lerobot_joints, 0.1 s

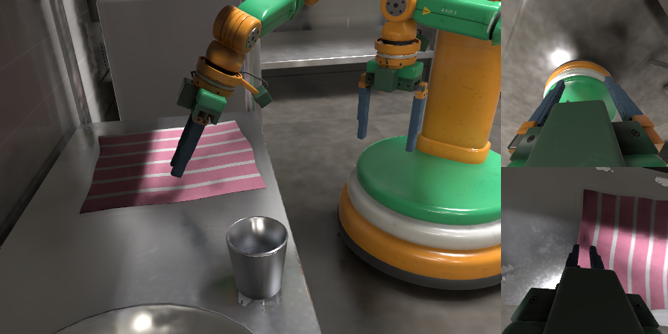R joints 48 8 -24 38 0 -65 54, 525 -257 360, 36 -31 -88, -64 -77 1, 20. L joints 37 0 -84 96 37 -98 88, 224 -40 348, 0 0 -100, 0 -100 0, 80. Torso joints 382. Camera 901 220 682, -66 -57 -49, -63 77 -4
{"right_j1.pos": 48.2, "right_j2.pos": 8.2, "right_j3.pos": -24.1, "right_j4.pos": 37.5, "right_j5.pos": 0.3, "right_j6.pos": -64.6, "right_j7.pos": 54.1, "right_grip.pos": 25, "left_j1.pos": 36.9, "left_j2.pos": 0.4, "left_j3.pos": -83.7, "left_j4.pos": 95.7, "left_j5.pos": 37.1, "left_j6.pos": -98.1, "left_j7.pos": 88.0, "left_grip.pos": 100, "t1.pos": 381.5}

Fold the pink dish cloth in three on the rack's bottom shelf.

{"right_j1.pos": 46.6, "right_j2.pos": 9.9, "right_j3.pos": -23.9, "right_j4.pos": 45.6, "right_j5.pos": 1.0, "right_j6.pos": -70.3, "right_j7.pos": 53.7, "right_grip.pos": 25, "left_j1.pos": 37.0, "left_j2.pos": 0.6, "left_j3.pos": -83.2, "left_j4.pos": 96.9, "left_j5.pos": 37.3, "left_j6.pos": -99.2, "left_j7.pos": 88.3, "left_grip.pos": 100, "t1.pos": 366.0}
